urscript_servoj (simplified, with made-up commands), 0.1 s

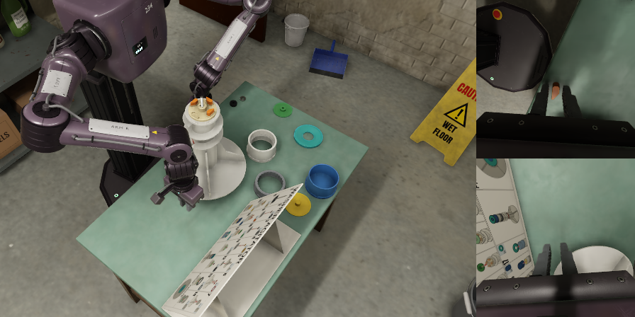R joints 113 56 -129 103 -69 8 53, 468 -318 872, 0 0 -100, -99 17 0, 15. L joints 84 21 -129 118 -55 -23 -75, 271 86 717, 0 0 -100, 98 22 0, 22. Torso joints 698. Base. Camera 856 -755 1915, -26 52 -82, 88 48 2
right: servoj([1.9746, 0.9842, -2.2476, 1.7892, -1.1973, 0.1391, 0.9266])
right: rq_move(220)
left: servoj([1.4623, 0.3605, -2.2525, 2.0593, -0.9530, -0.4086, -1.3162])
left: rq_move(203)
set_torso([0.698])
set_base([0.000, 0.000, 0.0000])

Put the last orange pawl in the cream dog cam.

right: servoj([1.9755, 0.9843, -2.2473, 1.7895, -1.1982, 0.1397, 0.9266])
left: servoj([1.4640, 0.3615, -2.2514, 2.0616, -0.9543, -0.4082, -1.3147])
left: rq_move(236)
set_base([0.000, 0.000, 0.0003])
